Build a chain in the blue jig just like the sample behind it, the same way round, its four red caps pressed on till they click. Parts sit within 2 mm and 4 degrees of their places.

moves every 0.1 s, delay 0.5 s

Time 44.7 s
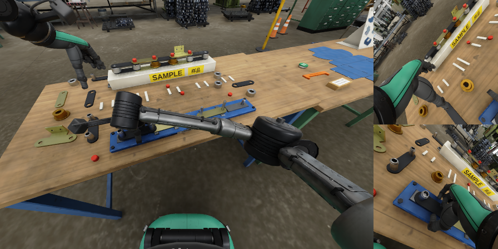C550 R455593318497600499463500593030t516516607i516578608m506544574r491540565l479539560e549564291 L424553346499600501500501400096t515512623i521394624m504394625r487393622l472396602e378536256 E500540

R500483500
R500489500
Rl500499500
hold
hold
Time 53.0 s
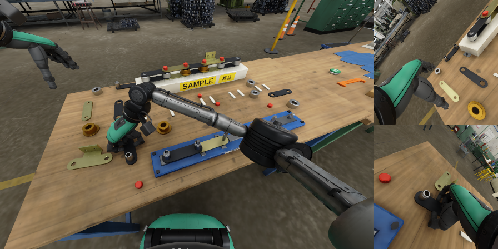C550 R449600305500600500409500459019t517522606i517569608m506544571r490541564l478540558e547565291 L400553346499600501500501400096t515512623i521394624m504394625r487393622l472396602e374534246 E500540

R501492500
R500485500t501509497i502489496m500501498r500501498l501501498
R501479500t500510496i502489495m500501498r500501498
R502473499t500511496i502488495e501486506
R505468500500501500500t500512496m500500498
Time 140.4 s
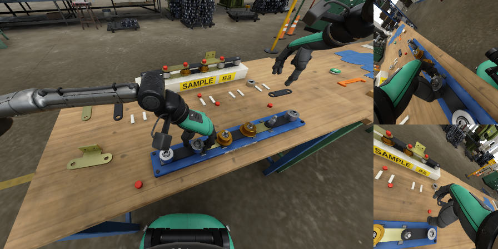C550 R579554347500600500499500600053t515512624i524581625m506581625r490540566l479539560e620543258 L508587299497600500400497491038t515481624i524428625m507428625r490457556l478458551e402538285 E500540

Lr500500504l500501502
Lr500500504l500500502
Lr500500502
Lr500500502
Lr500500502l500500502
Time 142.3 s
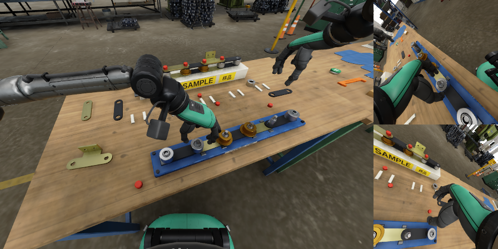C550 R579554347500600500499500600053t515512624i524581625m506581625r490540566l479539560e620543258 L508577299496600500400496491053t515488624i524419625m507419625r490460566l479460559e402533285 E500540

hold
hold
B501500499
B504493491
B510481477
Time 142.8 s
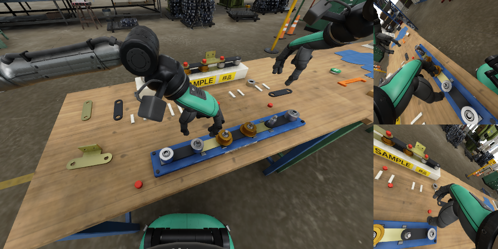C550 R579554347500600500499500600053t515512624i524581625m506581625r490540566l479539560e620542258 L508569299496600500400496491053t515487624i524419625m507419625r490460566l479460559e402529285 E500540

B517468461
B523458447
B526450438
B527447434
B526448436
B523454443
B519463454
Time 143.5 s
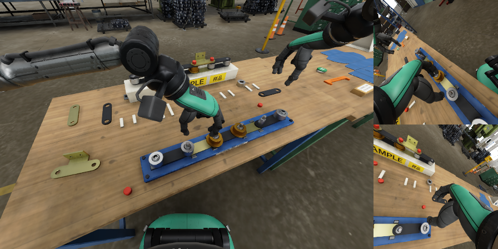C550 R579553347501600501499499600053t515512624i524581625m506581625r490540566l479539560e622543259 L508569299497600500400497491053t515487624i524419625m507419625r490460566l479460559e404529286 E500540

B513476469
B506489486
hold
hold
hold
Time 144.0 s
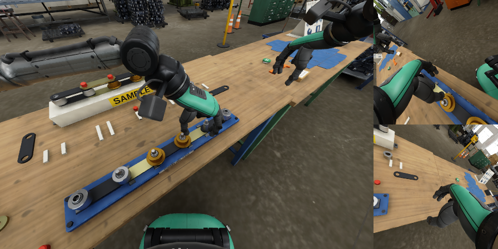C550 R579554347500600500499500600053t515512624i524581625m506581625r490540566l479539560e619542257 L507569299496600500400496491053t515487624i524419625m507419625r490460566l479460559e402529285 E500540

hold
hold
hold
hold
L497500507500497500500
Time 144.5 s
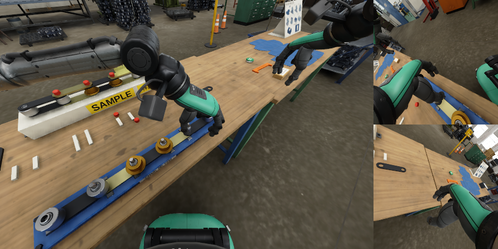C550 R579554347500600501499499600053t515512624i524581625m506581625r490540566l479539560e621543258 L508569299496600500400496491053t515487624i524419625m507419625r490460566l479460559e403529286 E500540

L495501516500494500500
L493503525500491500500
L491503531500489500500
L488504538500486499500
L486504544501484499500e498499498
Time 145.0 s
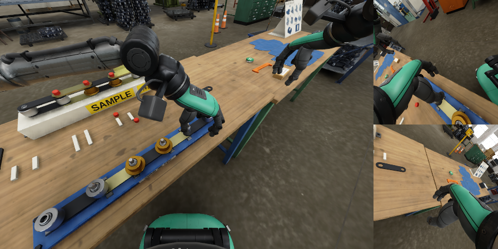C550 R579554347500600500499500600053t515512624i524581625m506581625r490540566l479539560e620542258 L508569299496600500400496491053t515487624i524419625m507419625r490460566l479460559e403529285 E500540

L485505548501483500500e500498500
L485504549501482500500e503499502
L486505549501482500500e505501504
L486504549501482499500e507500505
L485505550501482499500e509500506
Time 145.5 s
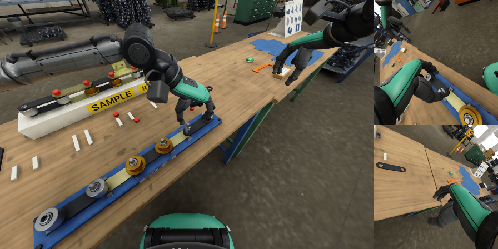C550 R579554347500600500499500600053t515512624i524581625m506581625r490540566l479539560e620542258 L503570315497600499404497471053t515487624i524419625m507419625r490460566l479460559e401530284 E500540

L485504550501482500500
L486505549501482500500
L486505549501482500500
L485505550501482499500
L486505549501482499500e522499511
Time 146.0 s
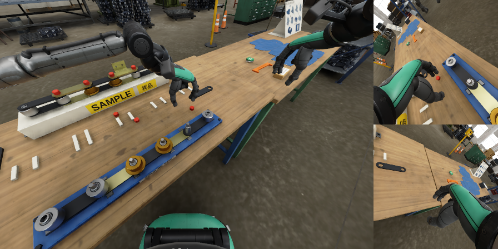C550 R579554347500600500499500600053t515512624i524581625m506581625r490540566l479539560e620542258 L496573339498600499417498445053t515487624i524419625m507419625r490460566l479460559e403530285 E500540

L486506547501482500500e524498511
L487505545501483500500e527500511
L490510537501486500500e525504509
L493513529501489500500
L495516517501493500500
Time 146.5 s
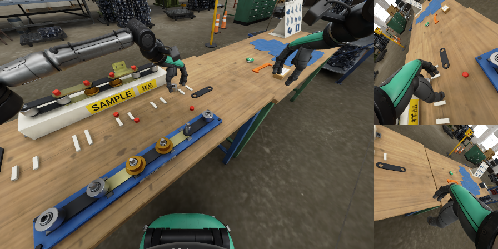C550 R579554347500600500499500600053t515512624i524581625m506581625r490540566l479539560e620542258 L488575366499600499439498421053t515487624i524419625m507419625r490460566l479460559e411531290 E500540

L498515508
L500509502
L501503500
hold
hold
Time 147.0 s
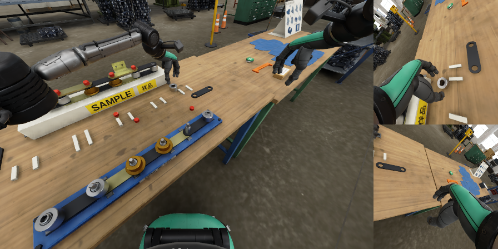C550 R579554347500600500499500600053t515512624i524581625m506581625r490540566l479539560e620542258 L482580387500600499463499407053t515487624i524419625m507419625r490460566l479460559e424532295 E500540

hold
hold
hold
hold
L501500500
L502500500
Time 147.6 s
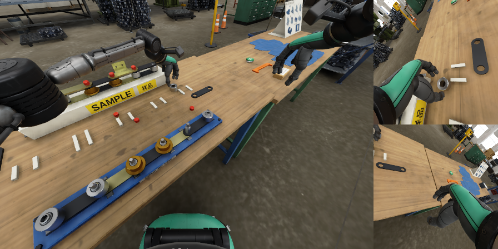C550 R579554347500600500499500600053t515512624i524581625m506581625r490540566l479539560e620542258 L482584389500600500465500406053t515487624i524419625m507419625r490460566l479460559e426534296 E500540

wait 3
L501504499
L502510499500500501500
L502515499
L501516499
L500514499
L500511499
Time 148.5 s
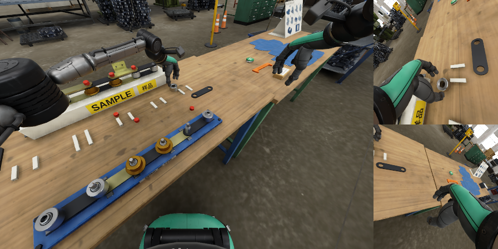C550 R579554347500600500499500600053t515512624i524581625m506581625r490540566l479539560e620542258 L482584389500600500465500406053t515487624i524419625m507419625r490460566l479460559e426534296 E500540

L500506500
hold
hold
Lt500497500i500503500m500503500
Lt500495500i500505500m500505500
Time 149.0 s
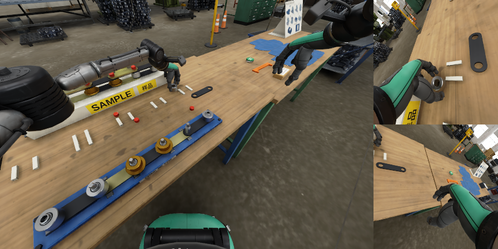C550 R579554347500600500499500600053t515512624i524581625m506581625r490540566l479539560e620542258 L483591389499600500465499406053t515487624i524419625m507419625r490460566l479460559e427537296 E500540

Li500505500m500505500
Lt500496500i500505500m500505500
Lt500496500i500505500m500505500
Lt500496500i500505500m500505500
Lt500496500i500505500m499500500
Lt500501500i500505500m500499500
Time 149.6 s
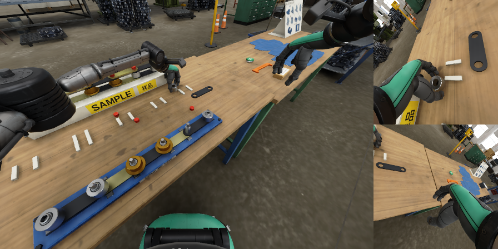C550 R579554347500600500499500600053t515512624i524581625m506581625r490540566l479539560e620542258 L483592389499600500465500406046t515484624i524423625m507423625r490460566l479460559e427538296 E500540

Lt500501500i500502500
Lt501493499i500502499m500505499r500500499
Lt501487498i499504499m500507498r500500497l500500498
Lt501492499i499503499m500505499
Lt500491499i499504500r500500497l501500497
Lt500490498i500505499m500505499r500500497
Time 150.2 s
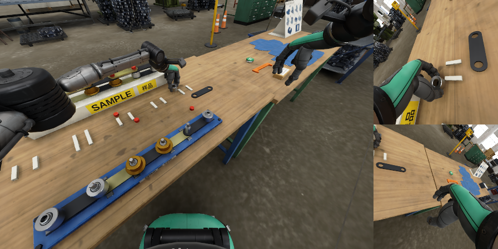C550 R579554347500600500499500600053t515512624i524581625m506581625r490540566l479539560e620542258 L483592389499600500465500406038t515480625i524430626m506426626r490460566l479460559e427538296 E500540

Lt500489498m500506498r500500497l501499498
Lt501488497i499507498m500507498r500500497l500500498
Lt500488498i499506499r500500497l500500498
Ll500500498
L500494499r500499497l500499498
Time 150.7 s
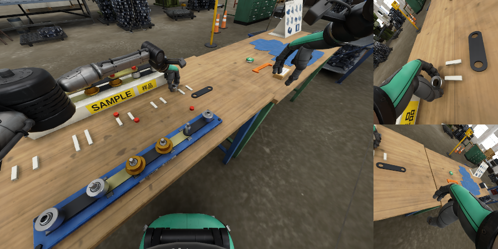C550 R579554347500600500499500600053t515512624i524581625m506581625r490540566l479539560e620542258 L483592389499600500465500406035t515479625i523430626m507428625r490460563l479460556e427538296 E500540

L500488499
L500480499t501487497l500499498
L501475496500499500500t501488498r500499499e495486499
L505474484500497500500t501486497i499506498m499508498l500499499e487483497
L508478471500494500500t501485497i499507498r499499499e479484494
L510482459500491500500t501483496i499508498m499509497r499499499e475486491
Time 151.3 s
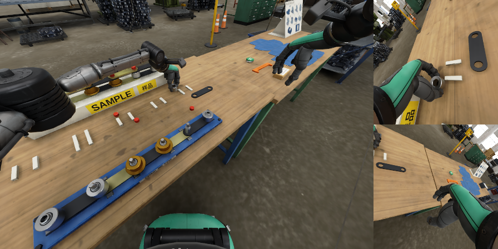C550 R579554347500600500499500600053t515512624i524581625m506581625r490540566l479539560e620542258 L483592389499600500465499406035t515479624i524431625m507428625r490460559l479460553e427538296 E500540

L512486451500490500500r499498499e477488491
L514488447500489500500e481488491
L514489446500489500500e486489493
L514489447499489500500e491489495
L513489447499489500500e496490497
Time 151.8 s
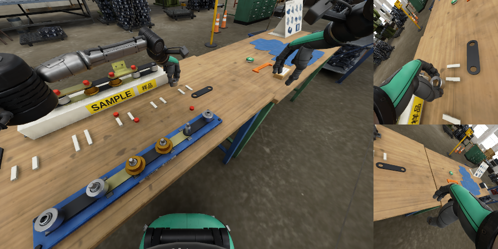C550 R579554347500600500499500600053t515512624i524581625m506581625r490540566l479539560e620542257 L485580380499600500471500404034t515479624i524431625m506428625r490458556l478458551e419530293 E500540

L513489446499489500500e501490499
L514488446499489500500e505489501
L514490447499489500500e509490503
L514489450499490500500e512490504
L512493455499491500500e514493505
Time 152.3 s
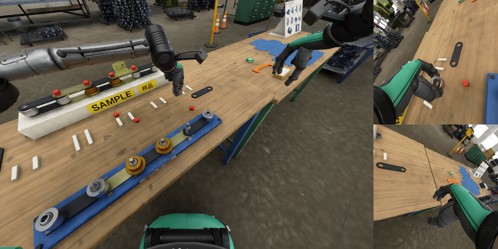C550 R579554347500600500499500600053t515512624i524581625m506581625r490540566l479539560e620542258 L492575353499600501491501400034t515479624i524431625m506428625r490457556l478458551e412524290 E500540

L510497462499492500500e514494505
L507504475499495500500
L504509486
L501509494499499501500
L500503498
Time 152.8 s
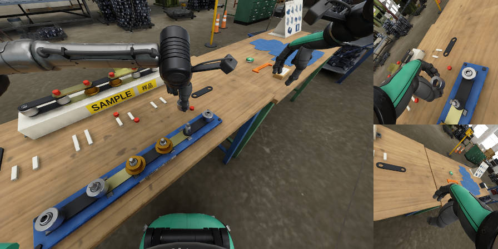C550 R579554347500600500499500600053t515512624i524581625m506581625r490540566l479539560e620542258 L498570329500600502509502400034t515479624i524431625m506428625r490457556l478458551e414520291 E500540

hold
Lt500484496m501509497
hold
hold
L501502500498500500500
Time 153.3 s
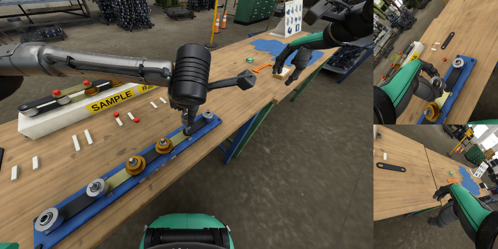C550 R579554347500600500499500600053t515512624i524581625m506581625r490540566l479539560e620542258 L500573317500600501517501401034t515479624i524431625m506428625r490457556l478458551e419520293 E500540

L501504500498500499500
L500506500498500499500
L500507500
L500508500
L500508500
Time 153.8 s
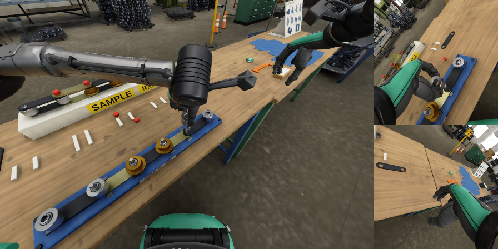C550 R579554347500600500499500600053t515512624i524581625m506581625r490540566l479539560e620542258 L500573317499600501517501401034t514479624i524432625m507428625r490457556l478458551e419520293 E500540

L500510500
L500512500
L500514499
L500514500
L500514500
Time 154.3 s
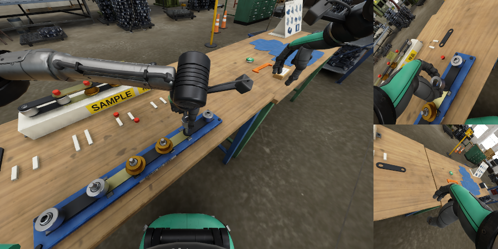C550 R579554347500600500499500600053t515512624i524581625m506581625r490540566l479539560e620542258 L501576317500600498517498401034t514479624i524432625m507428625r490457556l478458551e419522293 E500540

L500512500
L500507499
hold
hold
L500500500
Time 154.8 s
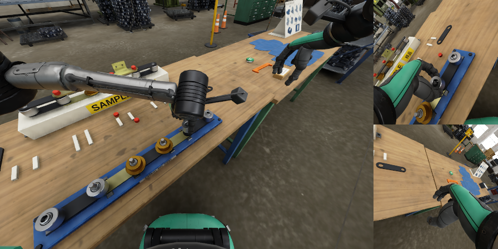C550 R579554347500600500499500600053t515512624i524581625m506581625r490540566l479539560e620542258 L501583317500600498517498401034t514479624i524432625m507428625r490457556l478458551e419525294 E500540

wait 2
Lt501491499i499503499m500504499
Lt500499500i500500501m500501500
Lt500501500i500499500m500499500
Lt500501500i500498500m500498500
Lt500502500i500498500m500498500
Lt500502500i500497500m500497500
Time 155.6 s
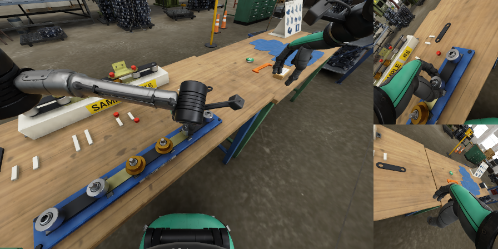C550 R579554347500600500499500600053t515512624i524581625m506581625r490540566l479539560e620542258 L501587317500600499517499401034t514479624i524432625m507429625r490457556l478458551e419527294 E500540

Lt501507500i500490500m500493500r500502504l501502502
L500500500t501505500r500501503l500501503
Lr500502507l501502506
Lr500500504l500500504
Li500499500r500500504l500501502
Lr500500502l500500502
Lr500500502
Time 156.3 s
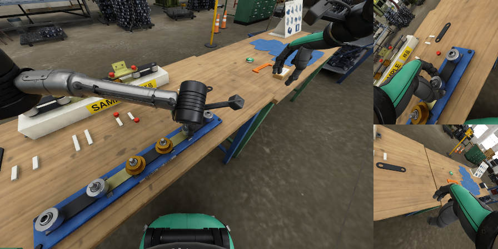C550 R579554347500600500499500600053t515512624i524581625m506581625r490540566l479539560e620542258 L501587317500600498517498401043t514484624i524427625m507424625r490457556l478458551e420527294 E500540

Lr500500502
Ll501500501
Lr500501501
Ll501500501
Ri499502500m500499500 Lr500501501l500501501
Rt500494501i498508501m499490497
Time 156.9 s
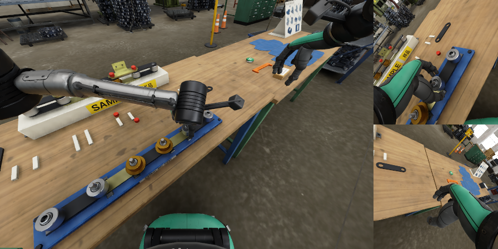C550 R579554347500600500499500600053t515512624i524581625m506581625r490540566l479539560e620542258 L501587317500600498517498401053t515488624i524419625m507420625r490459565l478460558e420527294 E500540

Rt500486501i495516501m499471479
Rt500479499i494518499m499465460
Rt501481498i494516497m500475456
Rm500491474
Ri498505499m501499489
Rm501500495
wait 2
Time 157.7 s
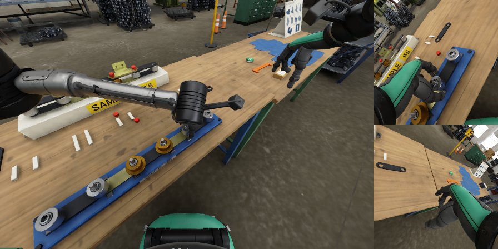C550 R579554347500600500499500600065t515493624i518600625m505545588r490540566l479539560e620542258 L501587317500600498517498401053t515488624i524419625m507420625r490460566l478461560e420527294 E500540

R493503504500498500500t499509501i499496501 L500492499e499492499
R486507508500496500500t499515501i499491501 L499483500
R478511513500493500500t500515499i500489501 L497473501
R472514517500491500500t500512494i500487497 L493469502
R465517522500489500500t501512487i500487490 L481470507500501500500
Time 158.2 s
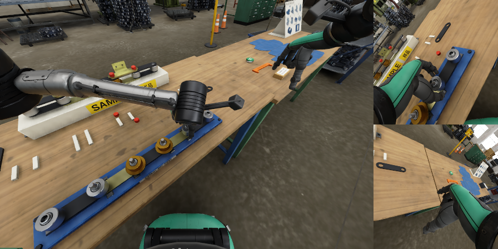C550 R579554347500600500499500600072t515488623i516605624m506544575r490540566l479539560e620542258 L501587317500600498517498401053t515488624i524419625m507420625r490460566l478461560e420527294 E500540

R460519525500488500500t501511485i501486484 L467474512500503500500
R456520526500487499500t500505491i501490486 L457479516500503500500e459494477
R455520526501487499500t500504494i500497493 L453482517500503500500e456496472
R456521526501487500500t499501499i499501501 L452484517501503500500e460500470
R457520527501487501500t500505498i500498501m500500499r500500498l500500499 L452483517501503501500e462500468
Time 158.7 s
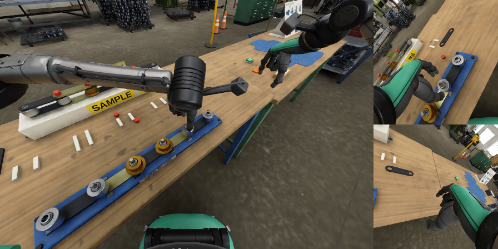C550 R569560353500600500488500599045t515506621i515590624m506544574r490540566l479539560e616546264 L499576318500600499517499401053t515488624i524419625m507420625r490460566l478461560e418523293 E500540

R457522526501487500500t500500501i500499499m499500500r500500499l500501500 L451484517500503501500
R457521527501487500500t501503500i501496498m500500499r500500499l500500499 L451484517500503500500
R458521526501487500500t501505499i501494497m500500497r500500497l500500497 L451484517501503500500
R460521525501487500500t500508499i501493498l501500497 L451484517501503500500
R467522520501490500500t500498499i500503500m500500501r500500502l500500501 L452484517
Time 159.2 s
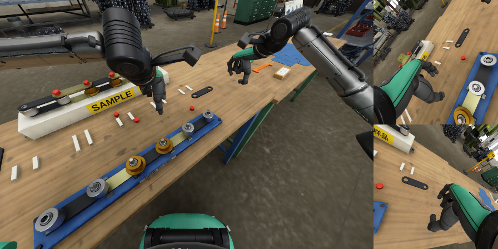C550 R546570367501600499465501594031t516516608i515579610m506544574r490540566l479539560e602551279 L476565326500600499511499401053t515488624i524419625m507420625r490460566l478461560e398520280 E500540

R475522515501493500500m500500503r500500502l500500502 L453484517500502501500
R486522509501496500500 L454485516501503501500e490500481
R494518505501498501500t500497500r500500501l500500501 L456486515501503500500e491500481
R499510502 L462489513501502500500
R500502500 L469494511500502500500
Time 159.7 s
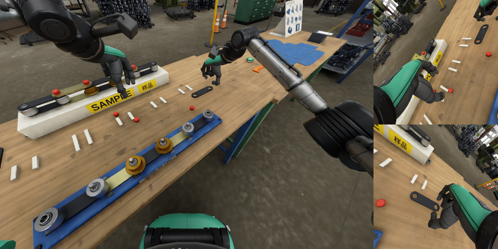C550 R524582380501600499444501583020t516523607i517571607m506544571r490540563l479539557e582553291 L451557335501600499506499400053t515488624i524419625m507420625r490460566l478461560e383522263 E500540

L479503507
L488509504
R500500500 L496507502501500501500
L499502500
hold
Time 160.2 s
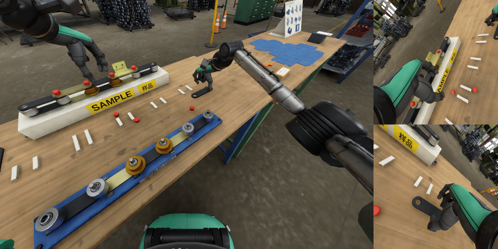C550 R518591384501600500439501579029t516517607i516578608m506544574r490540566l478539559e573555293 L427550344500600499500499400053t515488624i524419625m507420625r490460566l478461560e377524253 E500540

hold
L500500500
hold
R501499500
R502499500
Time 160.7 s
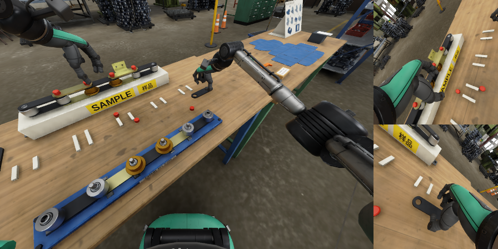C550 R518591384501600500439500579029t516516607i516578608m506544574r490540566l478539559e573555293 L424553345500600500500500400053t515488624i524419625m507420625r490460566l478461560e377525252 E500540

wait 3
R501505500499499500500
R502510499499499499500
R501515499
R501516500499500500500
R501515500
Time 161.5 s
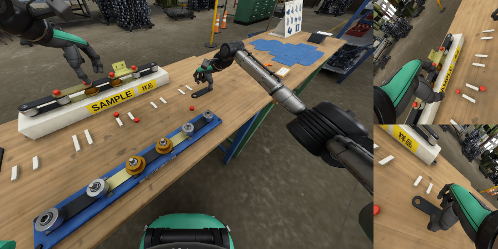C550 R519591384501600500439500579029t516516607i516578608m506544574r490540566l478539559e573555293 L424553345500600500500500400053t515488624i524419625m507420625r490460566l478461560e377525252 E500540

R501511500500500500500
R500506499
hold
R500501500
Rt500504499i500497499
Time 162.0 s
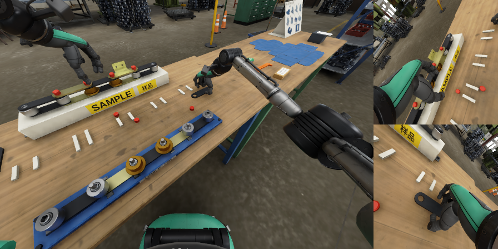C550 R520597384501600498438502579029t516516607i516578608m506544574r490540566l478539559e573557292 L424553345500600500500500400053t515488624i524419625m507420625r490460566l478461560e377525252 E500540

Rt500506499i500495500
hold
Rt501503500i501495500
Ri501495500
Rt500501500i500498500
Rt500497500
